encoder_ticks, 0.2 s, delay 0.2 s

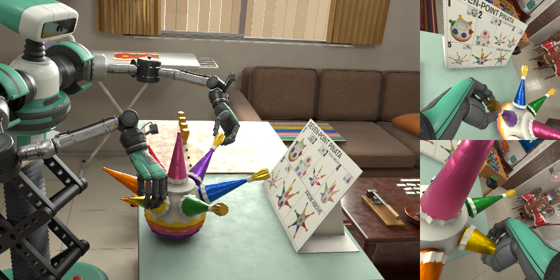R joints 76 53 -64 105 44 -93 57, 560 -268 159, -9 -16 -98, 95 -29 -4, 30, tips 15 23 124, 21 69 125, 4 67 125, -13 62 121, -27 64 109. L joints 92 43 -82 69 117 -52 61, 658 111 224, -14 -91 -39, -82 -11 56, 20, tips 14 -28 124, 23 -64 126, 3 -62 125, -13 -56 121, -28 -59 109. Torso joints 239. Base. Camera 977 -1317 801, -22 90 -37, 96 27 7
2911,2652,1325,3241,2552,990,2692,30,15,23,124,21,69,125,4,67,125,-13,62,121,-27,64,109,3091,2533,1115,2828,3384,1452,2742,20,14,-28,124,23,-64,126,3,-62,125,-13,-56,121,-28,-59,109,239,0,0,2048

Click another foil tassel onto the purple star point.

2911,2651,1324,3241,2549,989,2696,16,17,31,122,21,64,124,4,65,124,-13,61,121,-27,64,109,3087,2531,1114,2833,3381,1458,2746,6,15,-34,122,22,-60,125,3,-60,124,-13,-56,121,-28,-59,109,239,0,0,2048
